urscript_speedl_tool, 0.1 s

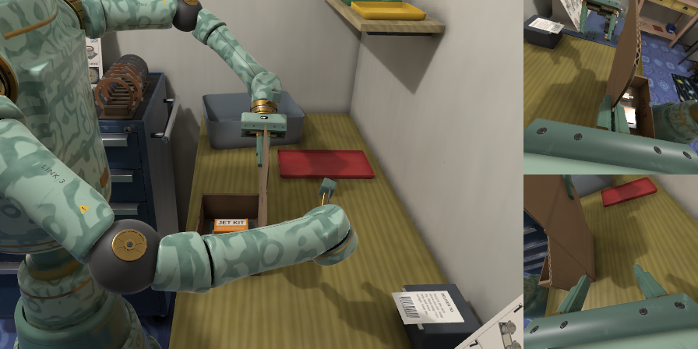R 101 546 662, -5 65 76, 100 3 4, 76. L 18 511 899, 0 61 -79, -100 -4 -3, 2. Base. Camera 1507, 2 52 85, 100 -3 0

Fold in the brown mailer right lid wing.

speedl(in_tool([0.001, -0.008, -0.001, 0.00, 0.00, 0.00]), a=5) # right
rq_move(79) # right
speedl(in_tool([-0.002, -0.003, 0.002, 0.00, 0.00, 0.00]), a=5) # left
rq_move(255) # left
set_base([0.000, 0.000, 0.00])
